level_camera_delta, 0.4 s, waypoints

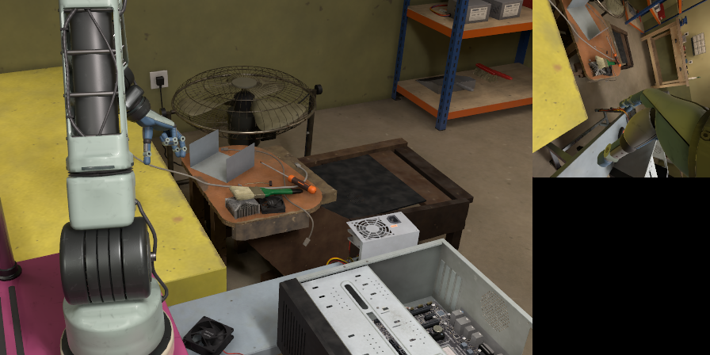R -225 729 1320, 18 90 -38, 73 13 66, 79, tips 13 -6 105, 20 85 106, 5 87 106, -8 34 55, -18 33 50. Camera 1453, 1 51 86, 100 -2 0

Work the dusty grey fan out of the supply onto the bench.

R549524494474479495481t500510502i500495501m500494500r500500499l500500500
